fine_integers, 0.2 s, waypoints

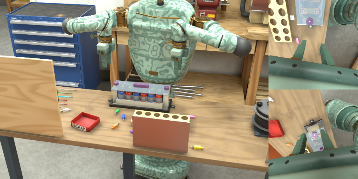R 396 -164 216, 0 0 -100, -100 -3 0, 40. L 317 196 215, 0 0 -100, -100 -2 0, 40. Base. Camera 1737 624 917, -79 -37 -49, -42 91 -1
39607,-16388,21577,22534,-21812,25,4035,31728,19618,21515,22484,-21930,-74,4007,0,0,0

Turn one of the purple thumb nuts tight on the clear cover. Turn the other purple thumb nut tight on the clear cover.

done
